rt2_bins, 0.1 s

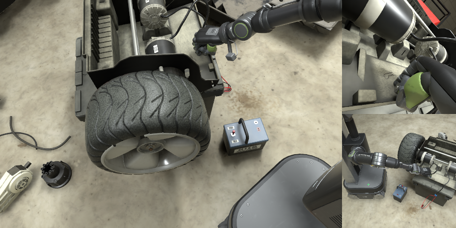R 643 -129 381, 16 8 -98, 91 36 18, 0, tips 23 46 76, 21 53 110, 6 50 71, -12 46 64, -27 43 58. Camera 172 295 1119, 42 -23 -88, -63 -77 -10

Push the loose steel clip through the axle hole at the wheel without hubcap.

0 128 126 138 128 128 128 255 128 128 128 128 128 128 128 128 128 128 128 128 128 128 128
